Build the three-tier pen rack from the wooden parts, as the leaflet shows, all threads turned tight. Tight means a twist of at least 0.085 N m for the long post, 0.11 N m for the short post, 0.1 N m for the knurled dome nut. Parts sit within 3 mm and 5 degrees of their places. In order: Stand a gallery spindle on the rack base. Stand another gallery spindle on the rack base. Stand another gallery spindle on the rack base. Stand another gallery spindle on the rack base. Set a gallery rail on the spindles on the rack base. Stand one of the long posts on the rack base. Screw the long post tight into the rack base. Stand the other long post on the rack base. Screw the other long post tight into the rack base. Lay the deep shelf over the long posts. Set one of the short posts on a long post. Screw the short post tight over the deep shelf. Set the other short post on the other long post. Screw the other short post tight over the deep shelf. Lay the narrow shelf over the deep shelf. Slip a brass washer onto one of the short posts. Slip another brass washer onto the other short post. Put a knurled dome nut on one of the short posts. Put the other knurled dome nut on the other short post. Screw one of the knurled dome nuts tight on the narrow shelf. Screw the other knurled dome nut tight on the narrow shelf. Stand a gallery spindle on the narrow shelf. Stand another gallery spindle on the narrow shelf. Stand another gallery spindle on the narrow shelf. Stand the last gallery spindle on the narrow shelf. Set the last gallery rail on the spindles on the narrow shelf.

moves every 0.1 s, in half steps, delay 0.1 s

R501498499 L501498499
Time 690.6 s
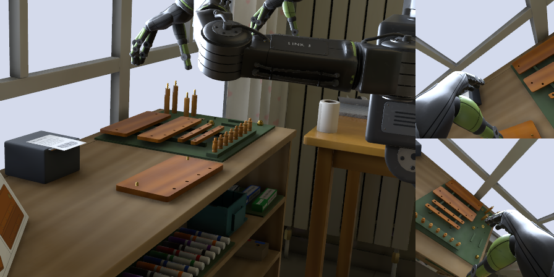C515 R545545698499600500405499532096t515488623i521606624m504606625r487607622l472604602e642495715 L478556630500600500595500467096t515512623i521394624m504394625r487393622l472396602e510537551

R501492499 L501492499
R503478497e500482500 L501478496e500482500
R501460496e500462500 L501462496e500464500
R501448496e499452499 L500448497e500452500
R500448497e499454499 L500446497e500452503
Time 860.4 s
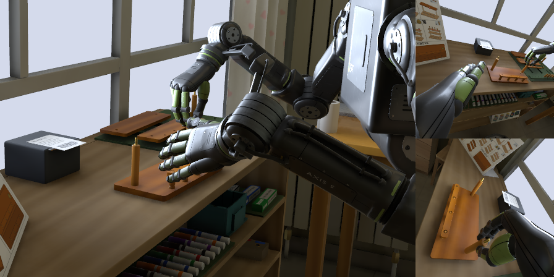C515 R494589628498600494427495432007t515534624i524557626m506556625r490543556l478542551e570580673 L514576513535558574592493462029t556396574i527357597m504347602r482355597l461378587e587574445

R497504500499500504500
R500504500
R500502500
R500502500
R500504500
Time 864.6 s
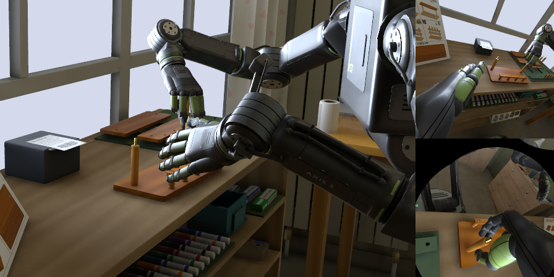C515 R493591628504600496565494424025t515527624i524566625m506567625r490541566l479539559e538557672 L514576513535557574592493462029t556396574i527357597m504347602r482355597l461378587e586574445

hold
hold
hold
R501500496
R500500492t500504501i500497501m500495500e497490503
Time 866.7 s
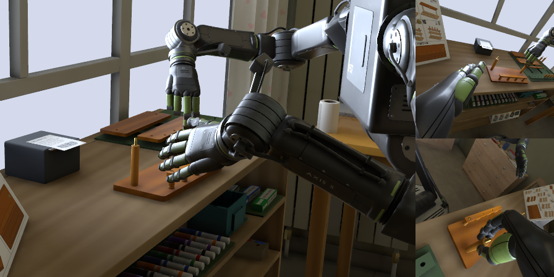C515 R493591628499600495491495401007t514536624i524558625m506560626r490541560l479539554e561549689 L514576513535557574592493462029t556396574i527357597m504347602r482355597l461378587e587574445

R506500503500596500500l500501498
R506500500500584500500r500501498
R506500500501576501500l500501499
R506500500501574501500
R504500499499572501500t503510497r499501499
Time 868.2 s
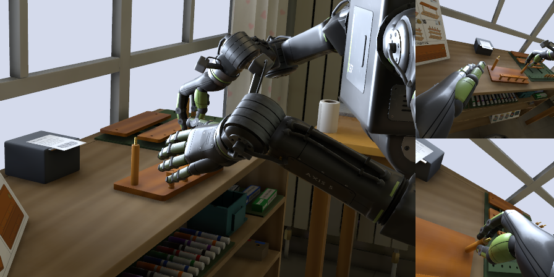C515 R495592627495600504420494559010t515535625i525559625m507561626r490542556l478541551e550555682 L514576513535557574592493462029t556396574i527357597m504347602r482355597l461378587e586574445

R501500504499392499500t500491499i500507500m500507499r500499504l501498503e605438570
R501498504499390499500i499505500m500504499l501498505
R499498504499402501500t500496500m500501499r501497504l500499504
R497496503499416501500r500499505l500500502e544444524
R499498501497424500500t500501500r500499505l500500502
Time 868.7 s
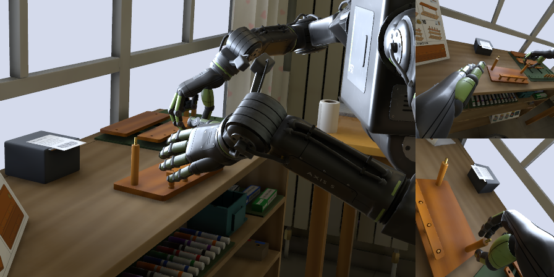C515 R495592627495600499407495465026t515526624i524566625m507567625r490540562l478540556e570539694 L514576513535558574592493462029t556396574i527357597m504347602r482355597l461378587e587574445

R497496503497428500500t500501500
R497498503497430500500l500500502
R496498501497430500500l500500502
R496498501497426500500
R497496500500416500500
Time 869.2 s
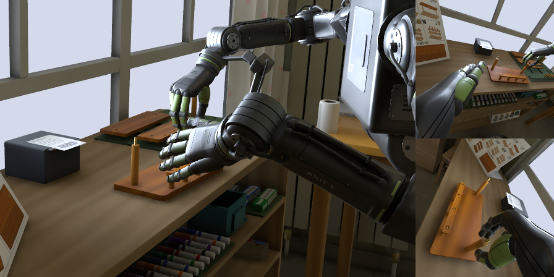C515 R494592628497600495448494415025t515527624i524566625m507567625r490540566l478539559e568539694 L514576513535558574592493462029t556396574i527357597m504347602r482355597l461378587e587574445

R499496499500408500500l501500501
R497498497499398499500e418534461
R497498500499388499500
R499498499500382500500
R500498497500380500500t500501500i500499500
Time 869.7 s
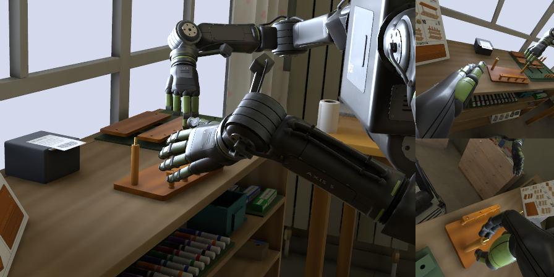C515 R493591628501600494529494405025t515527624i524566625m507567625r490540566l479539559e546547682 L514576513535558574592493462029t556396574i527357597m504347602r482355597l461378587e586574445

R499498499501408499500t500505500i500495500m500496500
R500496500501456499500
Rt500504500i500495500m500496500
R503498503503500500500t500504500i500501500m500495500
R501500501t500504500
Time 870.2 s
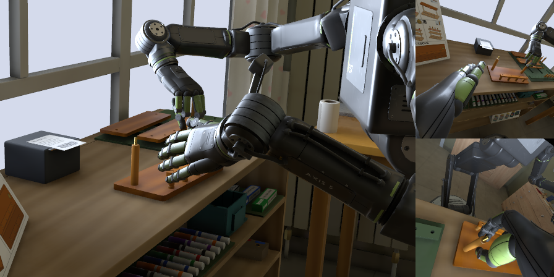C515 R493591628504600495573493432016t515532624i524563626m507563625r490540566l479539559e537548675 L514576513535558574592493462029t556396574i527357597m504347602r482355597l461378587e587574445

Rt500504500m500495500
Rt500504500m500498500
Rt500504500m500501500
Rt500504500
Rt500500499i500498500m500499500
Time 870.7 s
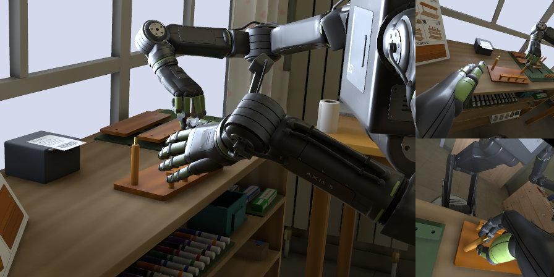C515 R493591628505600496573494432010t515537625i524565626m507559625r490540566l479539559e536549674 L514576513535557574592493462029t556396574i527357597m504347602r482355597l461378587e587574445

Rt500504498i499496499m499496499l500500499
Rr500500497l500500497
Rt500505499
Rt501506498i500496499r500500497
Rt501507498r500500497l501501498
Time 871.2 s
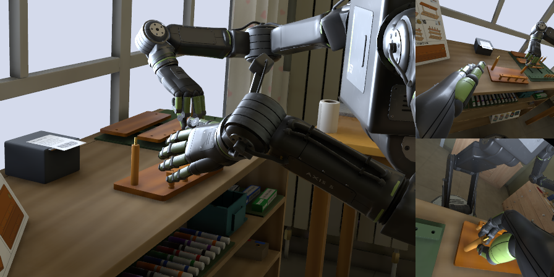C515 R493591628505600496573494432007t515538624i524564625m506557625r490540563l479539557e536549674 L514576513535557574592493462029t556396574i527357597m504347602r482355597l461378587e587574445

Rl501501498
Rm500498499r500500497l501501498
Rt501507498i499495499r500501497l500500498
Rl500500498
Rr500501498l500500498
R504498501t501508498r500501498l500501498
Ri499494498
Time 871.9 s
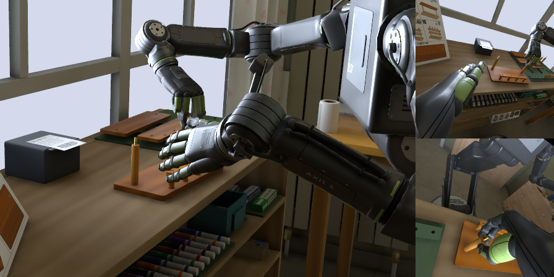C515 R493591628504600496573494432006t515538624i524563626m506556624r490541558l479541552e537549675 L514576513535557574592493462029t556396574i527357597m504347602r482355597l461378587e587574445

R503498500t501509497r500501499
Rm500498500r500501499
R503498500500510500500e506490508
R506498503500554500500t501509497i499493498r499501499
R506498506501596501500r499501499
R507498507500616503500t502510497m500498499
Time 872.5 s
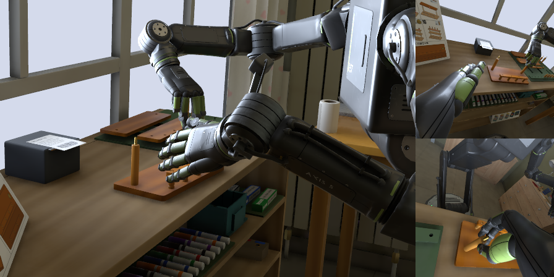C515 R493592628503600495552494415005t514539624i524563625m506556625r490542556l478541551e545547682 L513576513535557574592493462029t556396574i527357597m504347602r482355597l461378587e587574445

R507500507500620503500
R509500506499612501500t503510497
R507500504499604501500
R507500501500592500500
R507500501500580500500
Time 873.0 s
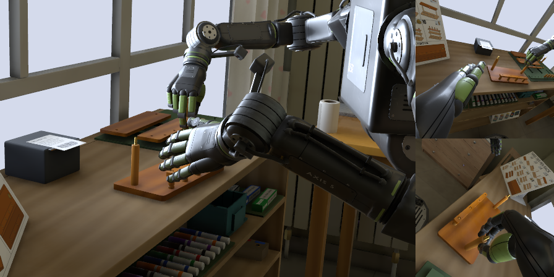C515 R494591629497600495449495414004t514540624i524564626m506556625r490543556l478541551e568538694 L514576513535557574592493462029t556396574i527357597m504347602r482355597l461378587e587574445

R506500500501572501500i498491498
R506500500501568501500
R506500497501568501500
R506500497501570501500
R504500499500572500500
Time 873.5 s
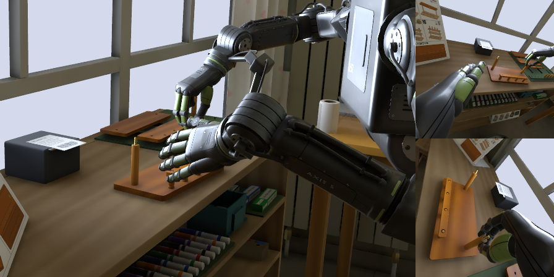C515 R496591629495600498410495456004t514541623i524564626m506555625r490543556l478541551e572536695 L514576513535558574592493462029t556396574i527357597m504347602r482355597l461378587e587574445

R504500496500586500500
R504502496501604501500e419554465
R503500494501616501500t504508497e382540449
R501500493503618500500t503507498i498492498e366540428
R500498494503584500500t501503499i499496499m500499500
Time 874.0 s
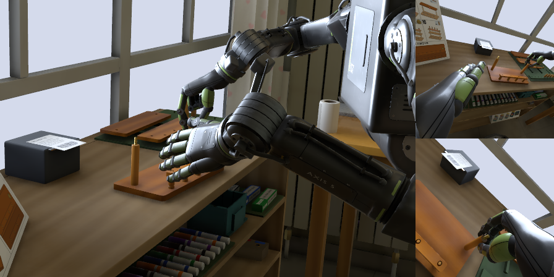C515 R497592628494600501410494543004t515540624i524564626m506555624r490543556l478541551e550548685 L514576513535558574592493462029t556396574i527357597m504347602r482355597l461378587e587574445

Rt499500500i500501500m500501500
R500498503501474499500t500498500i500503500m500504500
R499500504501424499500t500496500i500505500m500506500
R501500504501396499500t501489500i500507499m500512501r500498502l500499502
R500498503499388499500t501489500i500503499m500512501r500498506l500499503
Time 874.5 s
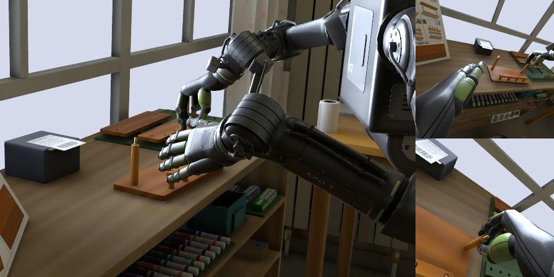C515 R496592628494600502406494534011t514537624i524568626m506559624r490543556l478541551e558543690 L514576513535557574592493462029t556396574i527357597m504347602r482355597l461378587e587574445

R499496501499396499500i500498500m501509501r500500505l501497504
R497496503497414500500i499496500m501502500r500500503l501499505
R499498501497426500500r500500502
R497498503497430500500m500498500r500500502l500500503
R496498501497432500500r500500502
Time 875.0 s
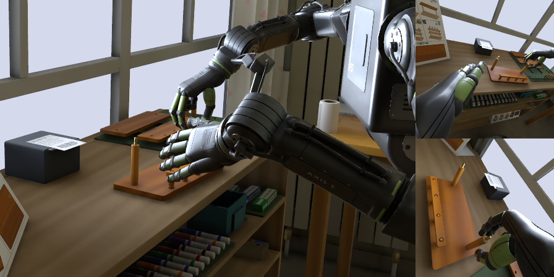C515 R496592628495600498412495453025t515527624i524567625m507568625r490541562l479539557e571533695 L514576513535557574592493462029t556396574i527357597m504347602r482355597l461378587e587574445

R496496501497434500500r500500502l500500502e492496500
R497496500497432500500r500500502
R497496500499428501500r500500502
R499498499499420501500
R497498500497410500500r500499501
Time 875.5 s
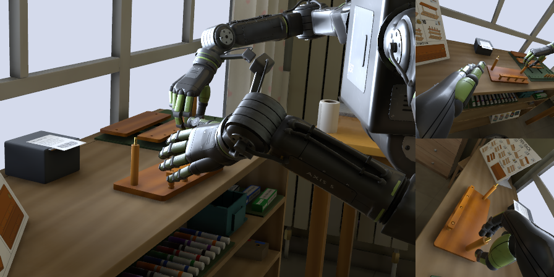C515 R495591628497600495457495410025t515527624i523567625m506567625r490541565l478539560e565535693 L514576513535558574592493462029t556396574i527357597m504347602r482355597l461378587e587574445

R496498499499398499500e416522465
R497496497500388500500
R497496497500382500500
R499498499500380500500e396508432
R499498499501414499500
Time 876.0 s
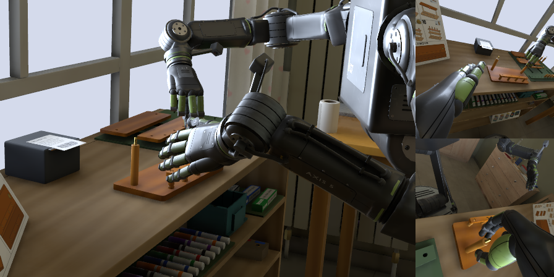C515 R494591628503600494552493415025t515527624i523567625m506567625r490540566l478539560e540540680 L514576513535558574592493462029t556396574i527357597m504347602r482355597l461378587e586574445

R500496500503462500500
hold
hold
hold
hold
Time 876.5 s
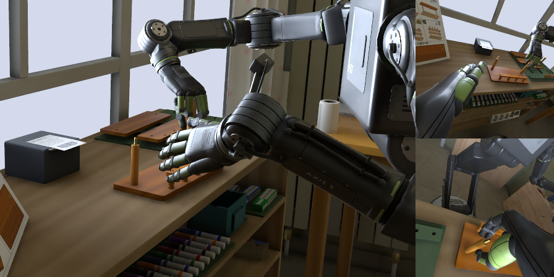C515 R494591628504600496573494432025t515527624i523567625m506567625r490540566l478539560e537540677 L514576513535558574592493462029t556396574i527357597m504347602r482355597l461378587e587574445

hold
R501500499
R501500499
hold
hold
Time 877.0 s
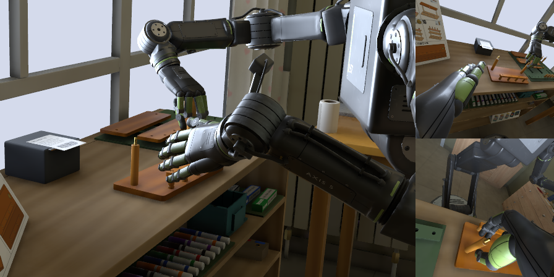C515 R494592628504600496573494432025t515527624i523567625m506567625r490540566l478539560e536540677 L514576513535558574592493462029t556396574i527357597m504347602r482355597l461378587e587574445

R500498500
Rt500503500i500495500m500495500
R500496500
Ri500495500m500495500
Rt500503501i500495500m500495500
Ri500495500m500495500
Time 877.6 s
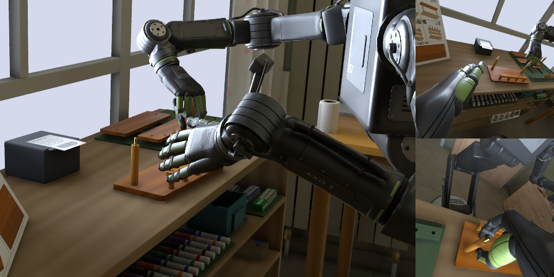C515 R493591628504600496573494432017t515530624i524562626m506561625r490540566l478539560e536540677 L514576513535557574592493462029t556396574i527357597m504347602r482355597l461378587e586574445

Rt500503500i500499500m500495500
Rt500506500m500501500
Rt500506500m500501500
Ri500501500
Rt500502499i500497499m500497499
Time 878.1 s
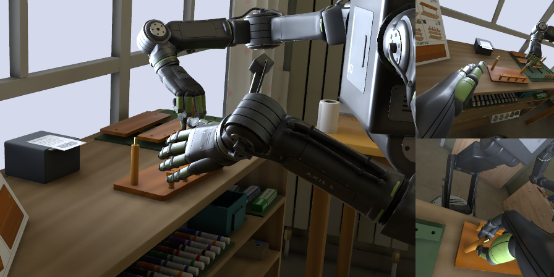C515 R493591628504600496573494432010t515535625i524561626m506560626r490540566l478539560e536540677 L514576513535557574592493462029t556396574i527357597m504347602r482355597l461378587e586574445

Rt501505498i499494498m500495498r500500499l501500499
Rt501509496i499492498m500493497r500500497l501500497
R503498500500508500500t501511496
R503500503500550500500r500500497
R504500504500594500500m499495498r500500497l501500498
R507500504500616500500l501501498e598482566
R509500503500618500500r500500497l501501498e604472560
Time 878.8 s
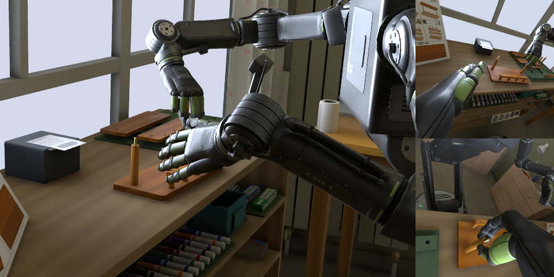C515 R493591628502600495535494406007t514536624i524559625m506557625r490540562l479539556e549539686 L514576513535557574592493462029t556396574i527357597m504347602r482355597l461378587e587574445

R509500503500608500500r500501497l500500498e597472547
R507500501501596501500e580474533
R508500500501586501500t503510497r500501497l500500498
R507500499500576503500
R507502499499568501500
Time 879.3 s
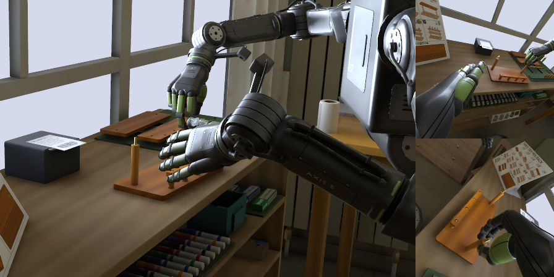C515 R494591628497600496448495415007t514536624i524559625m506558625r490541558l479540553e568532695 L514576513535557574592493462029t556396574i527357597m504347602r482355597l461378587e587574445

R504502499500566500500t503510497r500501499l500501499
R506502497500566500500
R506502497501566501500
R504500496503566500500i498494498r499501499l500501499e487522496
R504500496501570499500
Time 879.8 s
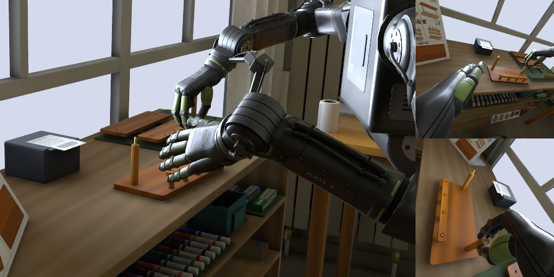C515 R495591628494600498409494460007t514537624i524559626m506558625r490542557l478541552e570533695 L514576513535558574592493462029t556396574i527357597m504347602r482355597l461378587e587574445

R501502496501584501500e450552479
R500502494501600501500e415552464
R500500494501612501500e385546446
R499500493503614500500t503509498i499494498m500496499r500501500
R499498493503580500500t501504499i500497499m500498499
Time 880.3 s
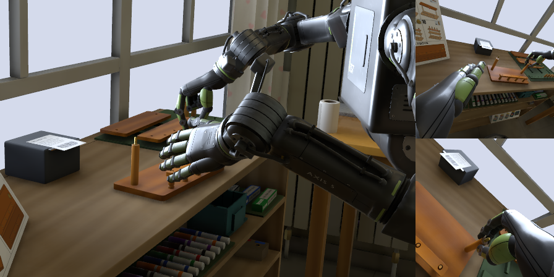C515 R495592627494600502410494544007t514536624i523559625m506557625r490542556l478542551e548546684 L514576513535558574592493462029t556396574i527357597m504347602r482355597l461378587e586574445

R500498497503534500500t500500499i500501500m500501500r500499500
R500500500503476500500t500498500i500503500m500503500r500499500
R500500503501422499500t501496500i500505500m500505500
R501500504499394499500t501493500i500507500m500508500r500499502l500499501
R503498506499390499500t501492500i500505500m500507500r500499506l501498505
